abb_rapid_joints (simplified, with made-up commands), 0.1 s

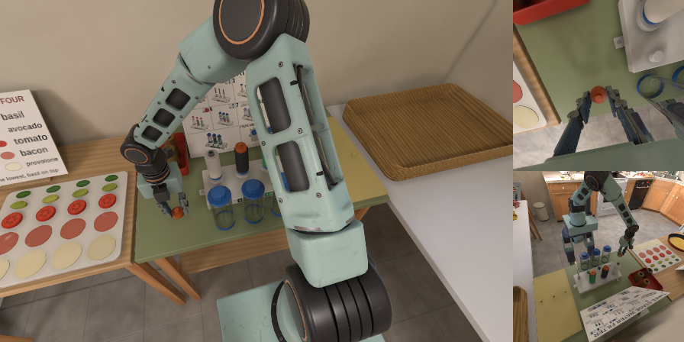R joints 0 44 43 113 -46 42 72, 401 255 74, 0 0 -100, -1 -100 0, 35. Torso joints 385. Base. Head -15 52. Camera -7 115 715, 60 -16 -78, -26 -96 0
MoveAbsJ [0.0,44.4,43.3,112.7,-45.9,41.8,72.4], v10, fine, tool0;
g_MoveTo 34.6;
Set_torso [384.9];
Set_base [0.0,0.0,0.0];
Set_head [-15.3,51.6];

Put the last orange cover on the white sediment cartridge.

MoveAbsJ [5.3,40.8,48.4,110.5,-40.7,48.1,66.1], v300, fine, tool0;
g_MoveTo 23.8;
Set_base [-0.1,0.0,0.0];
Set_head [-15.2,51.5];
